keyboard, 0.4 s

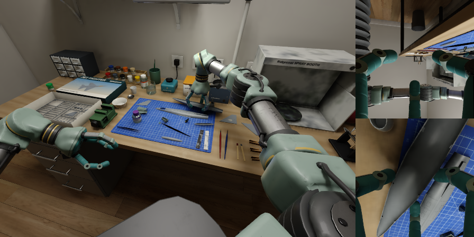R 112 463 665, 0 100 0, -48 0 -88, 61, tips 0 -39 143, 33 19 143, -33 20 144. L -226 408 319, 84 53 3, -30 42 86, 58, tips 0 37 146, 32 -19 147, -32 -19 147. Camera 493, 0 64 77, 100 0 0

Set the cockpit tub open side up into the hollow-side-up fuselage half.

R> a2 r9 s4 x3
